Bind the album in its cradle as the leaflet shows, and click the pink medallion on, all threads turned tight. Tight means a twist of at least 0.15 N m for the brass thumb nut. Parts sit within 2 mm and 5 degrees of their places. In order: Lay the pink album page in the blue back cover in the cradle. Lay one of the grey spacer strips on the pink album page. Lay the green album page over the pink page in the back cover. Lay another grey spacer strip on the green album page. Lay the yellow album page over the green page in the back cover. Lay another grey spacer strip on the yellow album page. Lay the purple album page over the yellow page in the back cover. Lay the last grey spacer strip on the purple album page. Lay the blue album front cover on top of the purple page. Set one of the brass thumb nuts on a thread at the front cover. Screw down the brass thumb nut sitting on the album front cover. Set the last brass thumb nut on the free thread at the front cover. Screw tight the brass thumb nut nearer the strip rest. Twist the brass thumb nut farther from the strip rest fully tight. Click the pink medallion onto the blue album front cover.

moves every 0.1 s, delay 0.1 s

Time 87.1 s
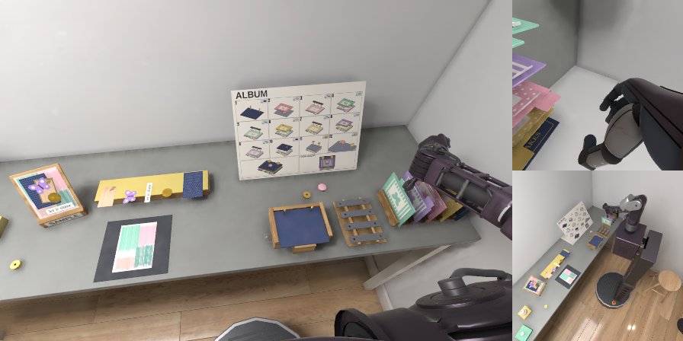C554 R629635358586550505492503600024t514514591i513565592m505537562r491534555l482533550e602580274

Rt502480512i504521511m499537540
Rt500481507i506517505m501549533
Rt499486501i504506501m501539515
Rt498494499i503502499m501524502
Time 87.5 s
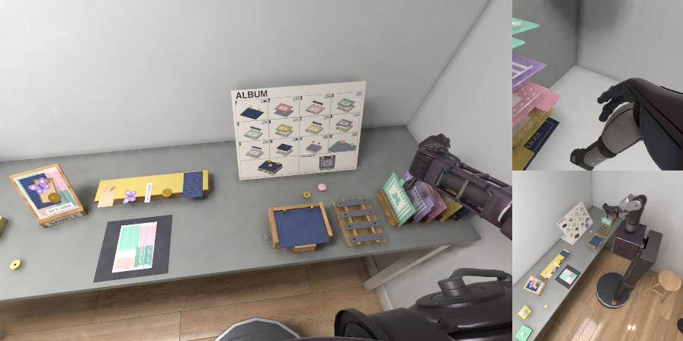C554 R629635358586550505492503600068t515496604i517587605m504566603r491534555l482533550e602580274

Rt498497499
hold
hold
hold
